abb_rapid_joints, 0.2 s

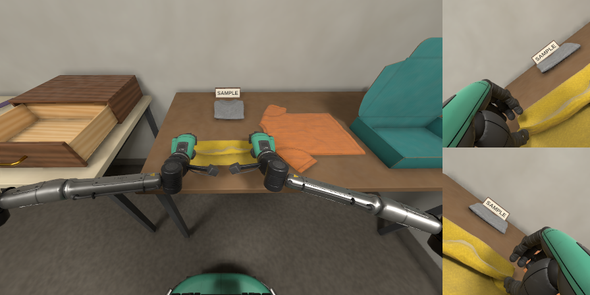R joints 56 50 -75 118 -17 -66 87, 572 -123 36, 58 0 -81, 81 0 58, 24, tips 15 28 123, 21 67 125, 4 68 125, -14 71 123, -29 71 110. L joints 74 48 -95 119 -12 -72 97, 563 108 36, 57 1 -82, -82 0 -57, 24, tips 15 -29 124, 21 -68 126, 4 -67 125, -14 -70 123, -29 -72 110. Torso joints 203. Base. Head 0 36. Camera 163 0 451, 70 0 -72, 0 -100 0
T_ROB_R: MoveAbsJ [55.8,49.6,-74.8,117.9,-16.6,-65.6,87.0], vmax, fine, tool0;
T_ROB_R: g_MoveTo 24.1;
T_ROB_R: Set_thumb [15.3,28.5,123.4];
T_ROB_R: Set_index [21.3,67.4,125.4];
T_ROB_R: Set_middle [3.8,67.6,124.7];
T_ROB_R: Set_ring [-14.2,71.0,123.4];
T_ROB_R: Set_little [-28.8,71.3,110.2];
T_ROB_L: MoveAbsJ [74.2,48.3,-95.1,118.5,-12.3,-71.6,97.1], vmax, fine, tool0;
T_ROB_L: g_MoveTo 23.6;
T_ROB_L: Set_thumb [15.5,-28.8,124.2];
T_ROB_L: Set_index [20.9,-67.9,126.4];
T_ROB_L: Set_middle [3.6,-67.0,125.1];
T_ROB_L: Set_ring [-13.6,-70.1,123.4];
T_ROB_L: Set_little [-28.7,-71.9,110.2];
Set_torso [202.6];
Set_base [0.0,0.0,0.0];
Set_head [-0.1,35.6];

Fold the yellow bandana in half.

T_ROB_R: g_MoveTo 41.4;
T_ROB_R: Set_thumb [15.3,18.5,124.4];
T_ROB_R: Set_index [21.3,74.4,125.4];
T_ROB_R: Set_middle [3.8,74.6,125.7];
T_ROB_R: Set_ring [-12.2,75.0,121.4];
T_ROB_R: Set_little [-27.8,76.3,109.2];
T_ROB_L: g_MoveTo 42.9;
T_ROB_L: Set_thumb [15.4,-18.8,124.2];
T_ROB_L: Set_index [20.9,-74.9,125.4];
T_ROB_L: Set_middle [4.5,-75.1,125.0];
T_ROB_L: Set_ring [-12.6,-75.1,121.4];
T_ROB_L: Set_little [-27.7,-76.9,109.2];
Set_base [0.0,-0.1,0.0];
